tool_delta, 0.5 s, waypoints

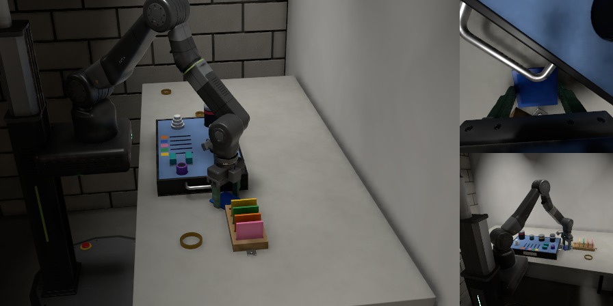R -19 891 1328, 0 100 0, 69 0 72, 69. Base. Camera 903, 0 49 87, 100 1 0

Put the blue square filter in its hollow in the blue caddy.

R497501480500500504492 B500500500
